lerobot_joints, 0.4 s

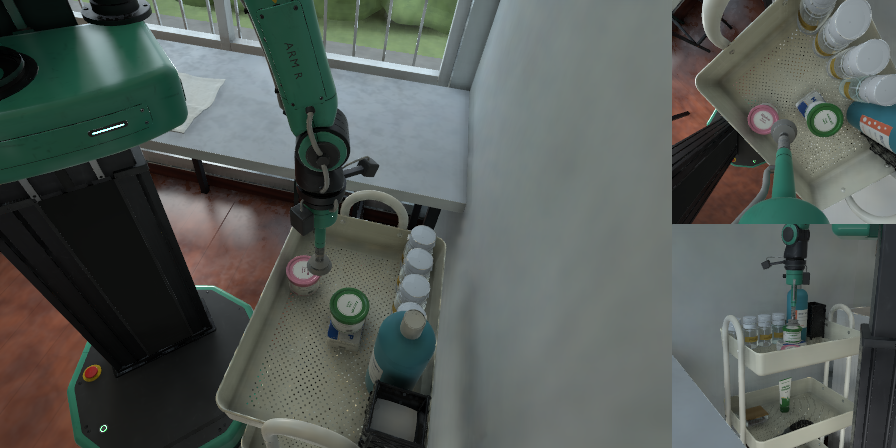R joints -60 41 35 89 0 15 140, 252 336 818, 0 0 -100, 98 19 0, 40. Torso joints 819. Camera 596 127 1388, -54 38 -75, 52 85 5
{"j1.pos": -60.2, "j2.pos": 40.5, "j3.pos": 34.7, "j4.pos": 88.9, "j5.pos": -0.4, "j6.pos": 15.5, "j7.pos": 139.8, "grip.pos": 100, "t1.pos": 819.0}

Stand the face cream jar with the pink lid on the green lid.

{"j1.pos": -65.6, "j2.pos": 41.5, "j3.pos": 37.6, "j4.pos": 90.7, "j5.pos": 0.5, "j6.pos": 10.1, "j7.pos": 144.5, "grip.pos": 100, "t1.pos": 819.0}
